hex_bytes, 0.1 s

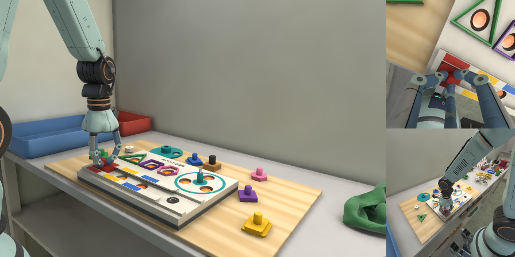R -246 282 738, 1 100 2, 77 1 -64, 12, tips 0 -14 146, 13 7 146, -11 7 146. Base. Camera 1130, 1 24 97, 100 -3 0

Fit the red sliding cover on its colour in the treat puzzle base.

800800800800800800FFA8008008008008008007F080D80D800800800
